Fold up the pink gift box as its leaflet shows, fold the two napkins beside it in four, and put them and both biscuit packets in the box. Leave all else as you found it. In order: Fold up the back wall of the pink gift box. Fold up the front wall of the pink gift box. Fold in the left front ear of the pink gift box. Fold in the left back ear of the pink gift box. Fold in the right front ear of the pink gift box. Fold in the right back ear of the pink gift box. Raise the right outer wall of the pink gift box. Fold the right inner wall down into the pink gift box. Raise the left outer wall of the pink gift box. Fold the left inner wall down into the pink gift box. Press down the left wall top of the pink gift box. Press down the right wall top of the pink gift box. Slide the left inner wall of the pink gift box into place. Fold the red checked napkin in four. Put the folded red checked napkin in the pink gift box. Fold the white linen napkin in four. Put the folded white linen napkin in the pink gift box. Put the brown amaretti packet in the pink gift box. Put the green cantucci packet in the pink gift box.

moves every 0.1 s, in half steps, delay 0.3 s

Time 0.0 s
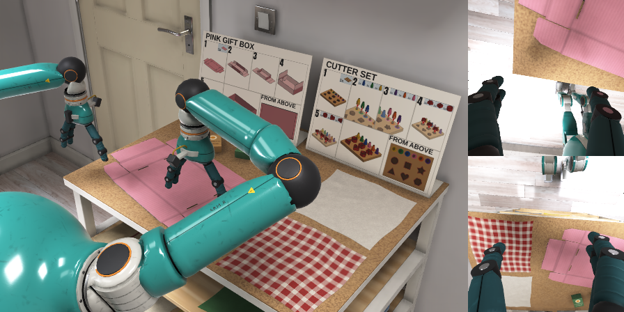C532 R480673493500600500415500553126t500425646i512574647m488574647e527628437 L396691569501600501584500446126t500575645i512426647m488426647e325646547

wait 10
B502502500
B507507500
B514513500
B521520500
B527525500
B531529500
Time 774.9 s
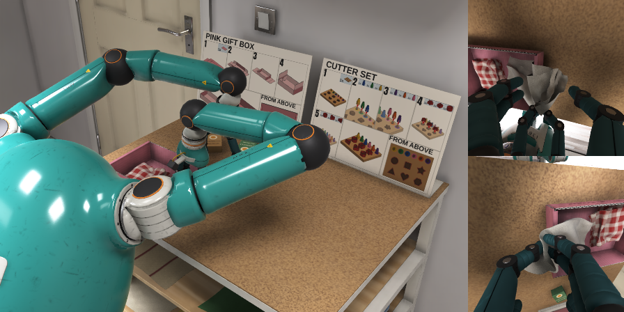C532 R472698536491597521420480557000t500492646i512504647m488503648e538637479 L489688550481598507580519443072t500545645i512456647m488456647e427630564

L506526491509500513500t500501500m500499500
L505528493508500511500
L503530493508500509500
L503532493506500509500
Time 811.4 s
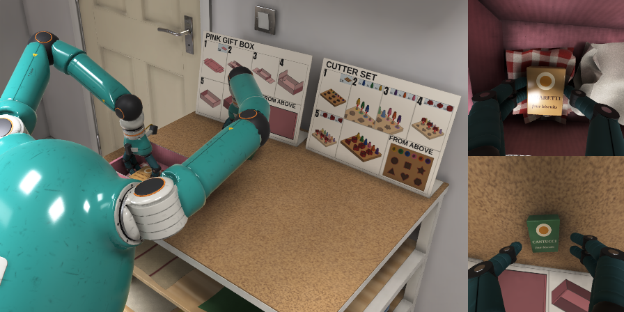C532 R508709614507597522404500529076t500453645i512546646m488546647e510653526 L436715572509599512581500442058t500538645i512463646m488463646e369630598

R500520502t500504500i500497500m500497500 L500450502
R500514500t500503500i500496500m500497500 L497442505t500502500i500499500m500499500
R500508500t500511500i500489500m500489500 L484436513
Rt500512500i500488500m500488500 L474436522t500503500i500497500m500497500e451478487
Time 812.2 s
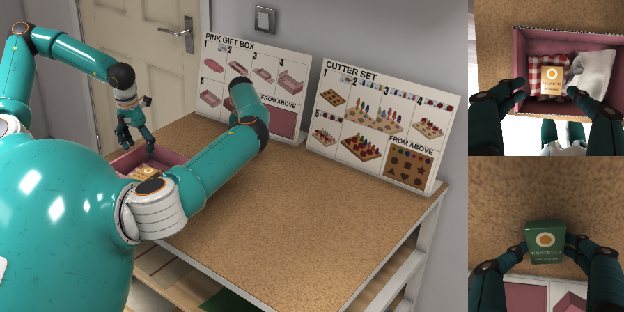C532 R508716614507597523404500529052t500465646i512534646m488534647e510657527 L432692576509599512581500442067t500543645i512459646m488459646e359622594

Rm500495499 L451484538
Rt500509499i500492499m500493499 L451488538t500503500i500497500m500497500
L454492536
L458494533t500502500i500498500m500498500
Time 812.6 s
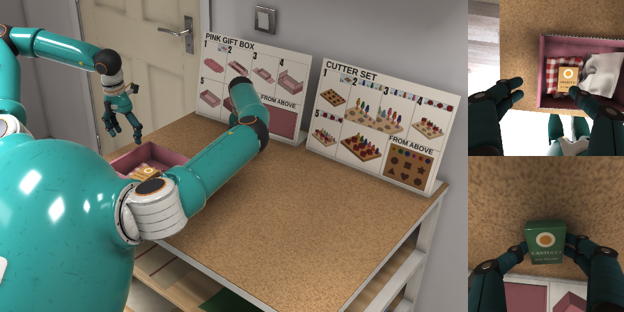C532 R508716614507597523404500529051t500466645i512534646m488534647e510657527 L422687584509599512581500442074t500546645i512455646m488455646e345623592

Rt500509498m500493499 L463498530
L469500527
L481500516
hold
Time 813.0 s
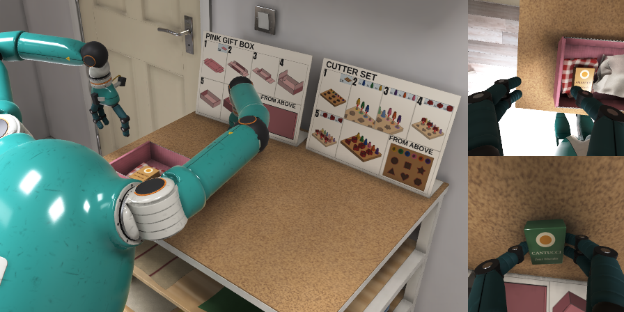C532 R508716614507597523404500529051t500466646i512534646m488534647e510657527 L412685591509599512581500442079t500549645i512453646m488453646e333627590

hold
hold
R500484498
R498470498
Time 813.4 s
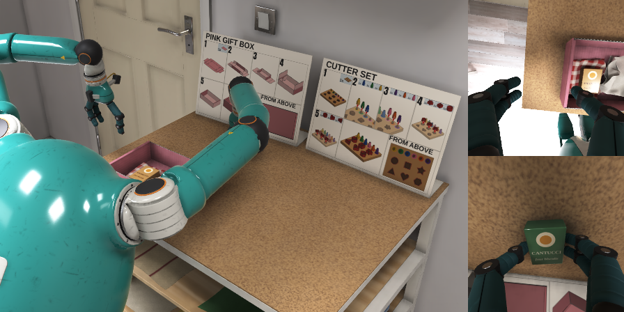C532 R508716614507597523404500529050t500466645i512534646m488534647e510657527 L408685594509599512581500442080t500549645i512453646m488453646e328629589

R495462497
R495462495
R493460493
R490462490
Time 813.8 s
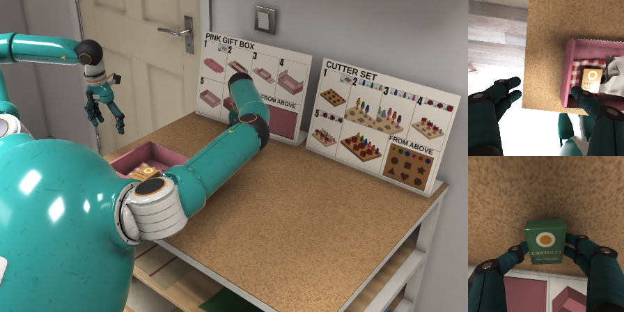C532 R508712614507597522404500529050t500466645i512534646m488534647e510656526 L408685594509599512581500442080t500549645i512453646m488453646e328629589

R487462486500504500500e508472488
R482462481500506500500e511468484
R472460473500508500500e513468483 Le499492496
R462458465498510500500e514470479
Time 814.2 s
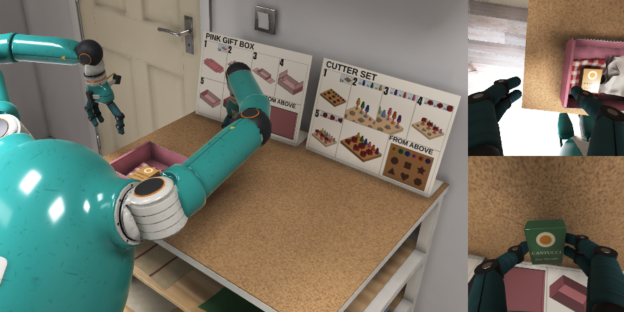C532 R506704612507597523404500529050t500466645i512534646m488534647e511651525 L408685594509599512581500442080t500549645i512453646m488453646e328629589

R455460456498512500500e515466475
R449468449498512500500
R446476445500512500500
R444488446500512502500
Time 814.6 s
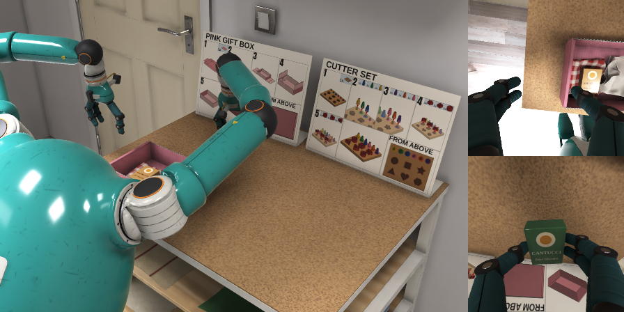C532 R499695605509597522407500536050t500466645i512534646m488534647e514644521 L408685594509599512581500442080t500549645i512453646m488453646e328628588

R442494444498512502500
R442498444498512500500
R440500445498512500500e500478490
R442500442498510500500
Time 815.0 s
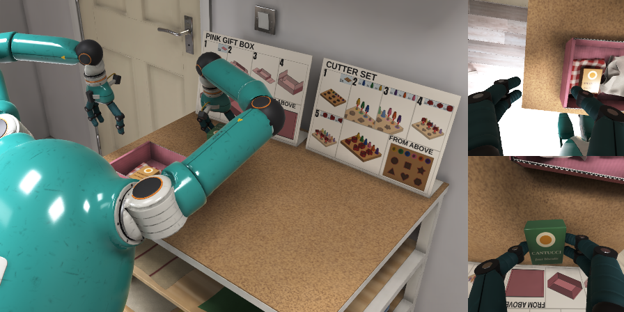C532 R488691593511597522410500544050t500466645i512534646m488534647e518639516 L408685594509599512581500442080t500549645i512453646m488453646e328628588

R444498446500510500500
R447500447498510502500
R449502449498508502500
R454506452498506500500
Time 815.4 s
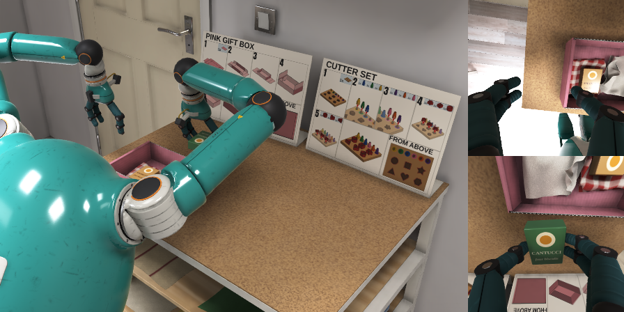C532 R475691581513597520414500552050t500466645i512534646m488534647e518635514 L408685594509599512581500442080t500549645i512453646m488453646e328628588

R459516457500504500500
R464524460500504500500e493496505
R471528469e495498505
R480528480498502500500
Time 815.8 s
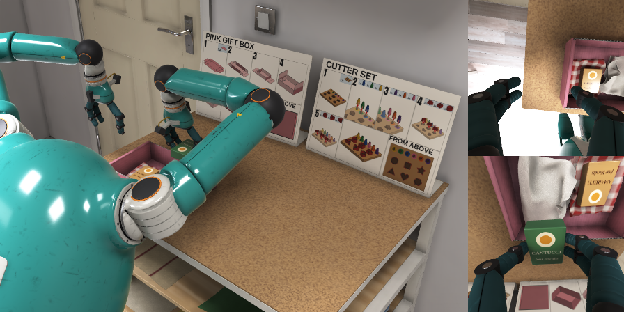C532 R465692570514597519418500557050t500466645i512534646m488534647e517633514 L408685594509599512581500442080t500549645i512453646m488453646e328628588

R485530489
R488532492
R493534495
R495532497
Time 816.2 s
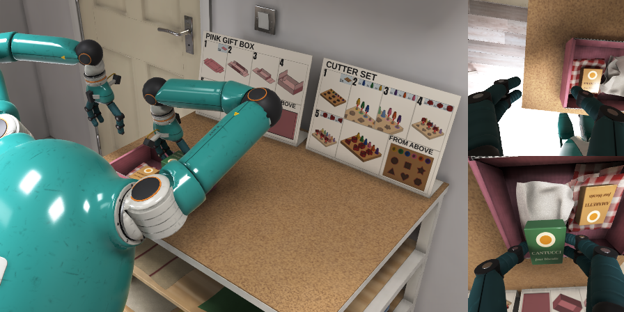C532 R459698564514597519419500558050t500466645i512534646m488534647e516633515 L408685594509599512581500442080t500549645i512453646m488453646e328628588

R498520500
hold
R500500500
hold
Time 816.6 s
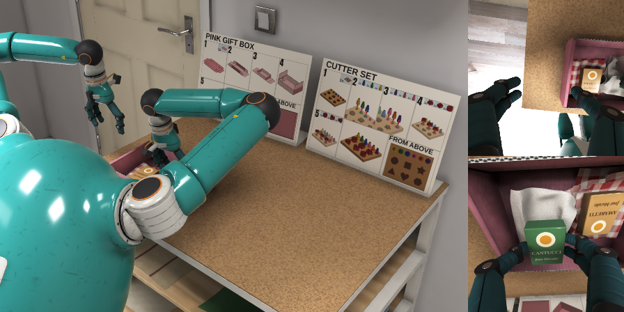C532 R458705563514597519419500558050t500466645i512534646m488534647e515637517 L408685594509599512581500442080t500549645i512453646m488453646e328628588

R500500500
R498504502
R496508503
R496510503
R496510503
R496510503
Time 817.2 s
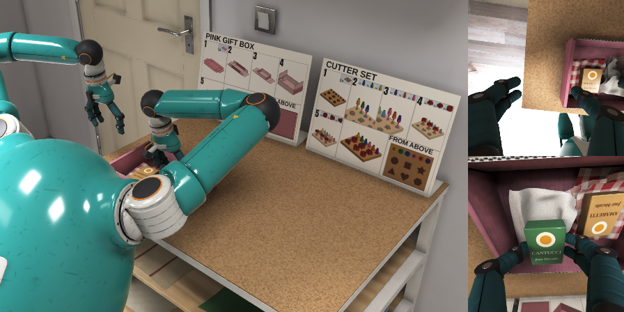C532 R458705563514597519419500558050t500466645i512534646m488534647e515638518 L408685594509599512581500442080t500549645i512453646m488453646e328628588

R496510503
R496510503
R496510503
R496510503
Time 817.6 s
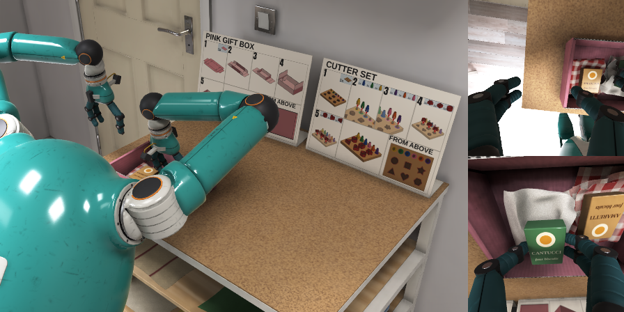C532 R457708564514597519419500558050t500466645i512534646m488534647e515639519 L408685594509599512581500442080t500549645i512453646m488453646e328628588

R496510503
R496510503
R496508501
R498508500
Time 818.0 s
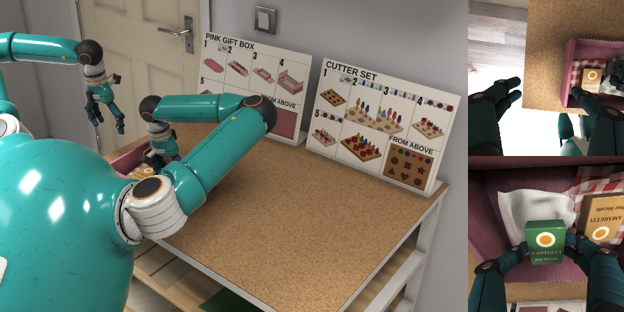C532 R456710564514597519419500558050t500466645i512534646m488534647e514640520 L408685594509599512581500442080t500549645i512453646m488453646e328628588

R500508500
R500506500
R500506500
R500506500
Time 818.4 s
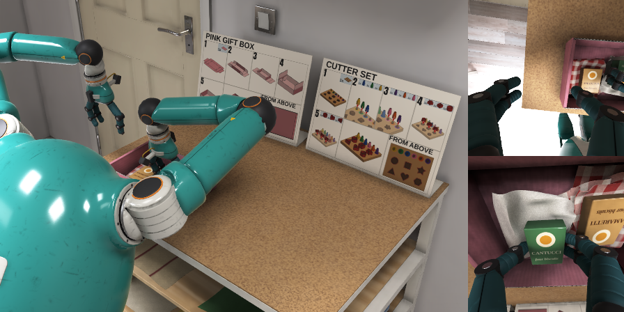C532 R455712565514597519419500558050t500466645i512534646m488534647e513642521 L408685594509599512581500442080t500549645i512453646m488453646e328628588

R500506500
R500506500
R500508500
R500498500
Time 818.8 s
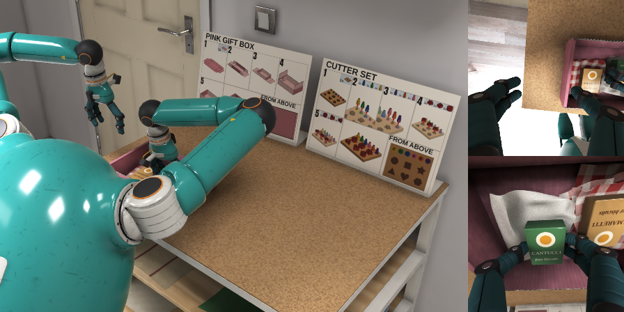C532 R455713565514597519419500558050t500466645i512534646m488534647e513642521 L408685594509599512581500442080t500549645i512453646m488453646e328628588

hold
hold
hold
hold
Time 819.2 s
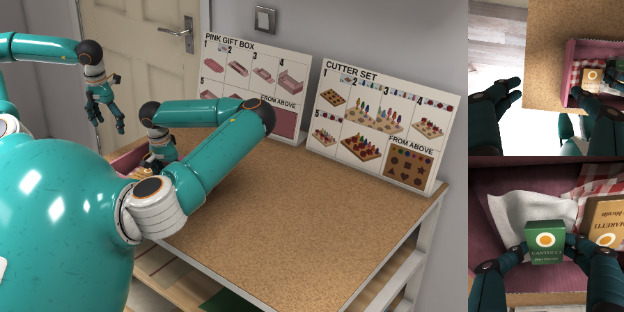C532 R455714565514597519419500558050t500466645i512534646m488534647e513643521 L408685594509599512581500442080t500549645i512453646m488453646e328628588

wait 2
R500502498
R498506498502500500500t500506499i500494499m500495499
Rt500502500i500498500m500498500
Rt500499500i500501500m500501500
Rt500498500i500502500m500502500
Rt500497500i500504500m500504500
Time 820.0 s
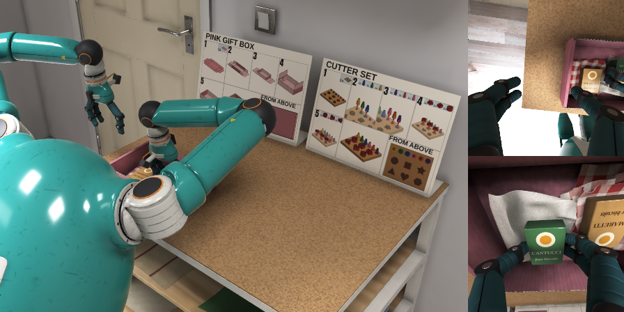C532 R455714565514597519419500558050t500466645i512534646m488534647e513643521 L408685594509599512581500442080t500549645i512453646m488453646e328628588

Rt500497500i500504500m500504500
Rm500503500
Rt500498500
hold
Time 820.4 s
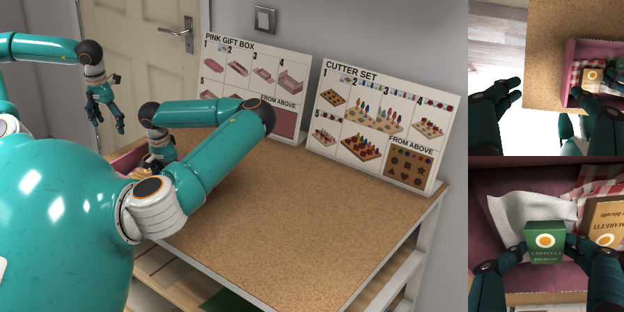C532 R455714565514597520419500558055t500463646i512536647m488536647e513643521 L408685594509599512581500442080t500549645i512453646m488453646e328628588

hold
R500498500
R502486500
R502474500
R500466500
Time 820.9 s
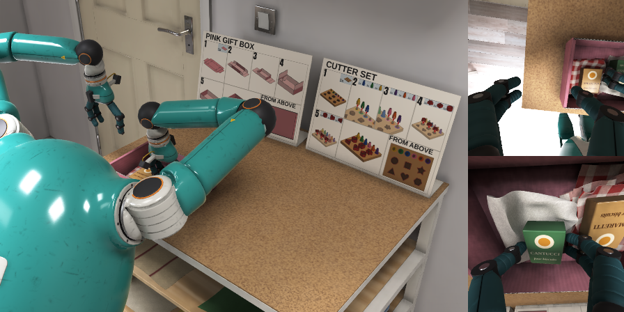C532 R455714565514597520419500558061t500461646i512538647m488538647e513643521 L408685594509599512581500442080t500549645i512453646m488453646e328628588

R500462500
R502458500
R504456499t500498500i500501500m500502500
R511448494
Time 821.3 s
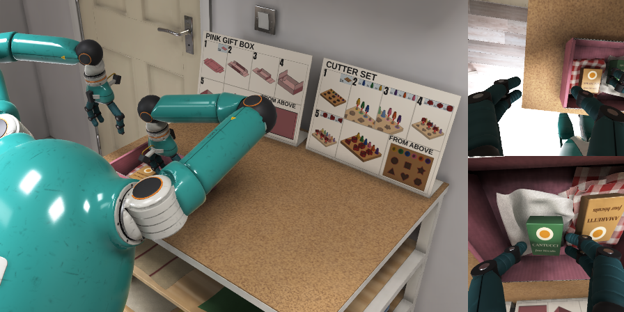C532 R455708564514597520419500558061t500461646i512538647m488538647e514640520 L408685594509599512581500442080t500549645i512453646m488453646e328628588

R518442486t500497500i500503500m500503500
R526448478e522472465
R534458475t500496500i500504500m500504500e528474458
R539470470t500496500i500504500m500504500e532484455
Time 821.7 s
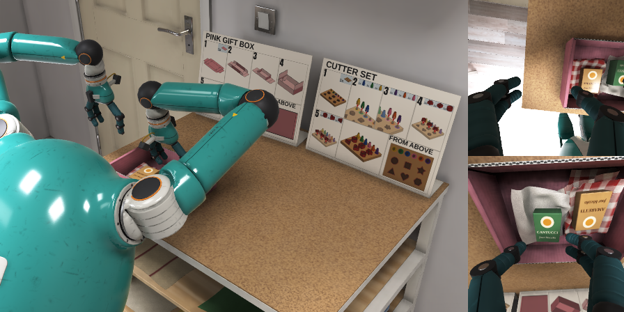C532 R457698563514597520419500558063t500459646i512539646m488540647e514635518 L408685594509599512581500442080t500549645i512453646m488453646e328628588

R544476467i500504500m500504500e535490450
R548482464t500495500i500505500m500505500e538494445
R549484462
R553488461t500494500i500506500m500506500
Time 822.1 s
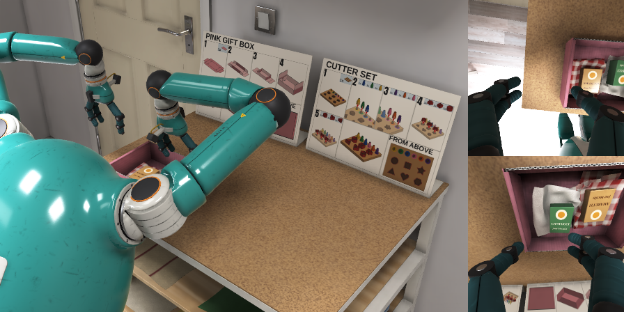C532 R465689557514597520419500558071t500455646i512543647m488543647e520630509 L408686594509599512581500442080t500549645i512453646m488453646e328628588

R555490458t500497500i500504500m500504500
R555492458t500495500i500506500m500505500
R553492461t500497500i500503500m500503500
R550496464498500500500t500495500i500505500m500505500
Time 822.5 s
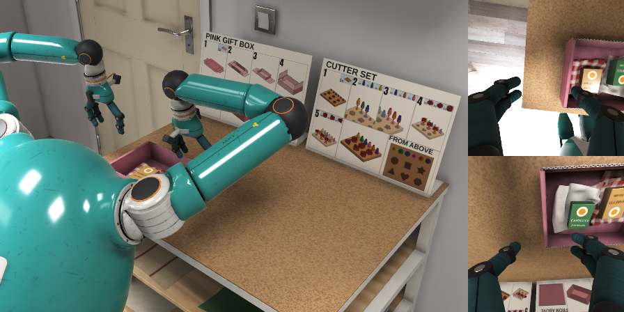C532 R476686549514597520419500558082t500450646i512549647m488549647e528630497 L408685594509599512581500442080t500549645i512453646m488453646e328628588

R546496466t500497500i500502500m500503500
R541498469500500500500t500496500i500504500m500504500
R539498470e511502443
R535500473t500497500i500504500m500503500e507500445
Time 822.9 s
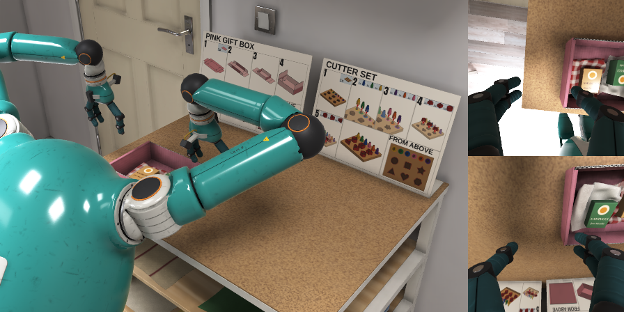C532 R487685541514597520419500558091t500445646i512554647m488554647e535632482 L408685594509599512581500442080t500549645i512453646m488453646e328628588

R532500477
R518500486
hold
R500500500
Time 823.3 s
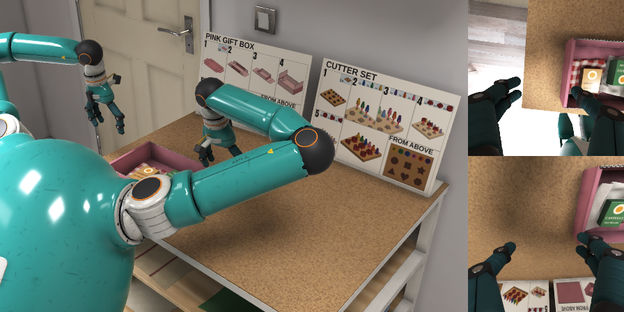C532 R496684535514597520419500558098t500442646i512557647m488557647e538633469 L408686594509599512581500442080t500549645i512453646m488453646e328628588

hold
hold
hold
hold
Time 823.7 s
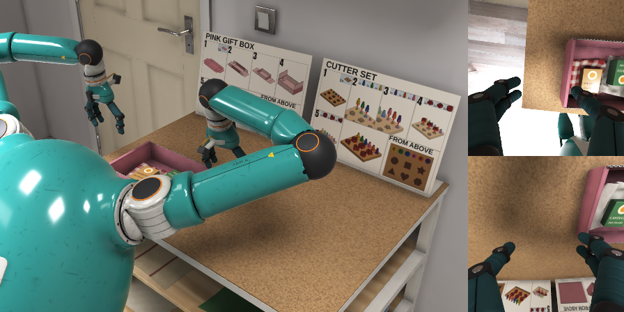C532 R497684534514597520419500558100t500441646i512558647m488557647e538633466 L408685594509599512581500442080t500549645i512453646m488453646e328628588

hold
hold
hold
hold
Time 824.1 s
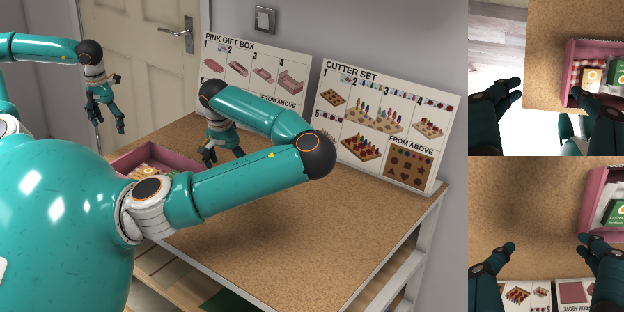C532 R497684533514597520419500558100t500441646i512558647m488557647e538633466 L408685594509599512581500442080t500549645i512453646m488453646e328628588

done
